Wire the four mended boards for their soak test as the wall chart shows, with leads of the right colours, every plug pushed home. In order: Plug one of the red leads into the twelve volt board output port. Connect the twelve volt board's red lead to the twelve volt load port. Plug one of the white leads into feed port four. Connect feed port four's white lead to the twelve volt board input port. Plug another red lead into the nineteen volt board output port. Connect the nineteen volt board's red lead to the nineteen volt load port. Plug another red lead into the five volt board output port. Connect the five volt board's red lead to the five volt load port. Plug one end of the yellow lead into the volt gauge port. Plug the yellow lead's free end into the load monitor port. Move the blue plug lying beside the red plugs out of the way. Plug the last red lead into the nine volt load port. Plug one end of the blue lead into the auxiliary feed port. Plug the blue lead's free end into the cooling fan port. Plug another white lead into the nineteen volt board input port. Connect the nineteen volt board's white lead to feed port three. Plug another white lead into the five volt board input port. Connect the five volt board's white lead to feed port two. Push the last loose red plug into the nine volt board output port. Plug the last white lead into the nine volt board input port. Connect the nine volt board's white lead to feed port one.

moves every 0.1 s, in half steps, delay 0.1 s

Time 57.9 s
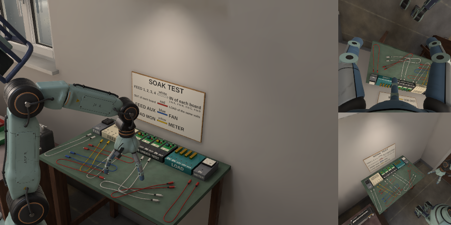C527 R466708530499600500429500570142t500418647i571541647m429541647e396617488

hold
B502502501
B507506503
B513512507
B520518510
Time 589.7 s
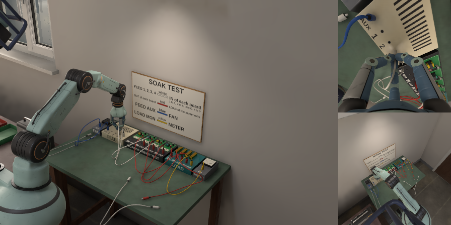C527 R432766709500600501600500491000t500493646i508506648m494504647e398663639

R500514500
R500516500
R500518500
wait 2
R500504500
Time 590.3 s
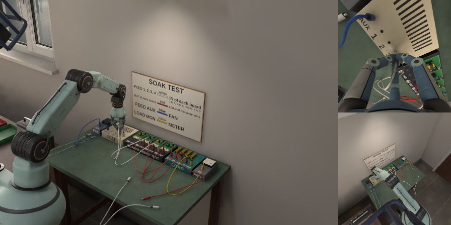C527 R432766709500600501600500491000t500494647i508507648m494505647e398663640

R500492500
R500492500t500500499m501498498
Rt500499498m501496497
Rt500499496m501498498
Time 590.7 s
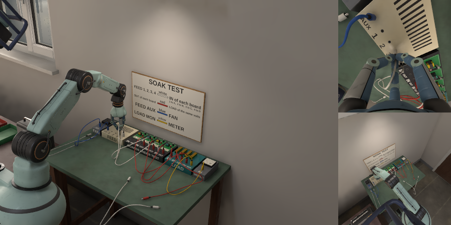C527 R432765709500600500600500491001t500493647i508506648m494504646e398663639

Rt500501498i490494495
Rt500503499i490495495
R500496500i490494495
Rt500489501i507504500m493505500
Rt500489500
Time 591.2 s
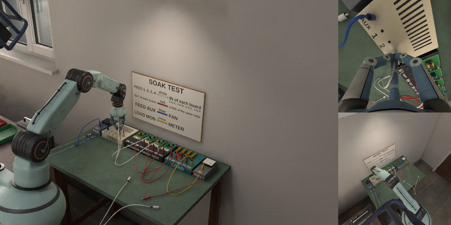C527 R432765709500600500600500491002t500491646i508504648m493503646e398663639

Rm492505501
Ri507504499
Ri507504500m497502501
Rt500499500i508505500
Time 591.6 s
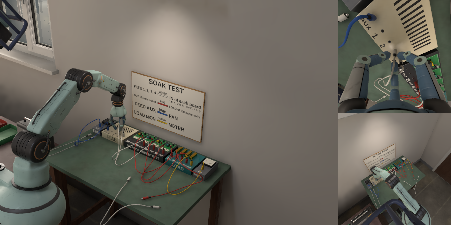C527 R432765709500600500600500491020t500480646i515508647m485508646e398663639

Ri509506501
Ri510506501
Ri510506500
Ri510506500
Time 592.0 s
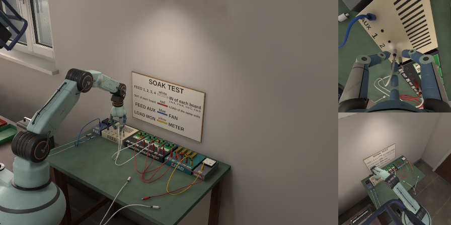C527 R432765709500600500600500491030t500479646i525515648m484509647e398663639

Ri511506500
Ri511506500
Ri511506499
R503492503i510505499
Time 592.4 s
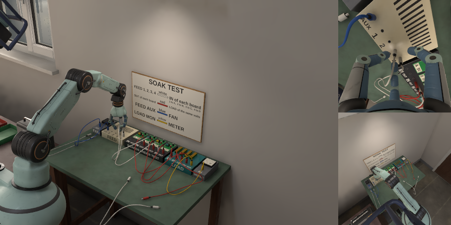C527 R432765709500600500600500491039t500479646i537522648m484509647e398663639

R511464515
R512436523
R503418523500502500500
R482420519
